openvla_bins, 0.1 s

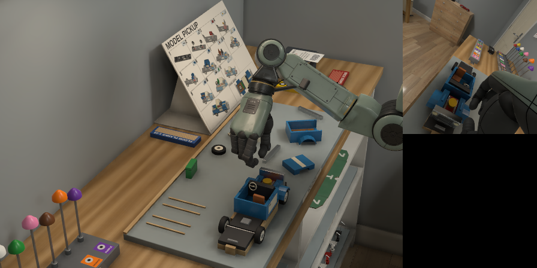R 137 67 1559, 8 88 47, -53 44 -72, 8, tips 22 37 128, 24 75 130, 8 52 89, -13 48 79. Camera 937, -2 -87 -50

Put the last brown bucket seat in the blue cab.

127 118 147 129 125 130 18 128 128 128 128 128 128 128 128 128 128 128 129
